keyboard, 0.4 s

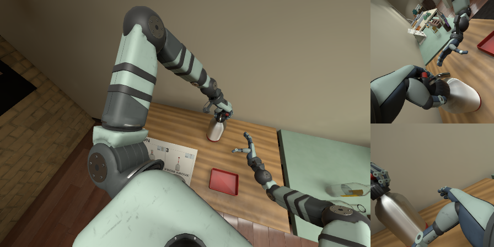R 290 634 284, -75 16 64, 65 0 76, 81, tips 12 -31 89, 18 110 90, 3 111 91, -11 111 88. L 186 523 371, -1 100 0, -99 -1 13, 44, tips 13 -11 105, 18 -67 105, 3 -68 105, -10 -62 102. Base. Head 40 58. Camera 773, 0 85 53, 100 0 0

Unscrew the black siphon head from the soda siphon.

R> d1 s1 L> d37 f4 s36 x15
